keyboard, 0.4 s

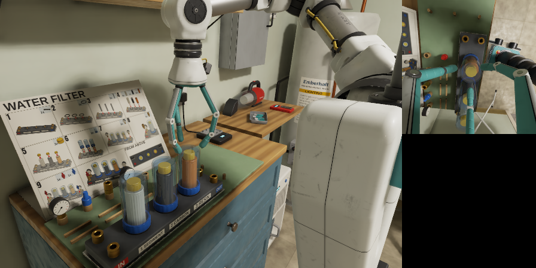R -28 256 569, -1 100 0, 48 0 -88, 59, tips 0 -35 199, 32 16 199, -30 21 200. Base. Camera 433, 1 38 93, 100 -2 0

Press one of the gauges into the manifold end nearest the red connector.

> a63 f8 w22 q22 z5 index -1 1 0 middle -1 -1 0
